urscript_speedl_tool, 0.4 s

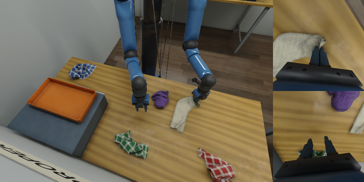R 2 757 352, 5 99 -13, 100 -6 -7, 40. L 393 861 463, 0 100 0, 97 0 23, 7. Base. Camera 885, -3 84 54, 100 4 0

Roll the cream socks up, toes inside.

speedl(in_tool([0.000, 0.000, 0.000, 0.00, 0.00, 0.00]), a=5) # right
rq_move(146) # right
speedl(in_tool([-0.001, -0.019, -0.016, -0.51, 0.01, 0.00]), a=5) # left
rq_move(243) # left
set_base([0.000, 0.000, 0.000])
